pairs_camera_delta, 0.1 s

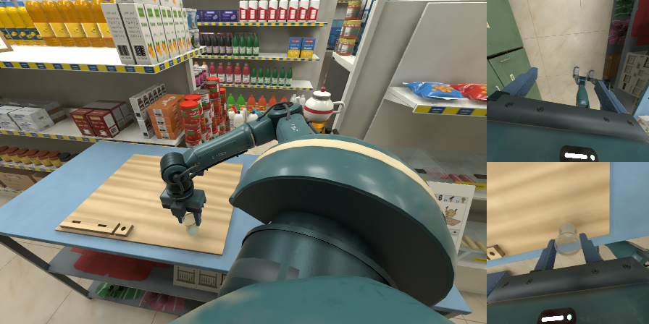R -166 179 569, -1 79 61, 99 11 -13, 45. L -545 339 -18, 0 79 62, 45 -55 70, 110. Base. Head -63 38. Camera 1390, 0 -79 -62

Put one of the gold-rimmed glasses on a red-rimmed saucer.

R: position x=+39 y=-30 z=+2 rotation rx=+0.0 ry=+3.2 rz=+2.5 grip=-5 | L: position x=+0 y=+0 z=+0 | base forward=+0 left=+0 turn_left=+0.0 | head pan=+0.1 tilt=+0.0
